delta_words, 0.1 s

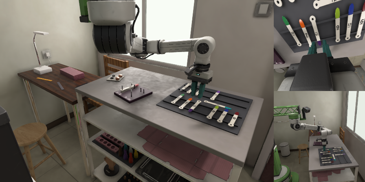R 280 380 739, 0 100 0, 74 0 -67, 24. Base. Camera 1321, -1 44 90, 100 1 0

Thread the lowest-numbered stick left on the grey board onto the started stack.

R right 48 up 1 near 31 ccw 1 B500500500
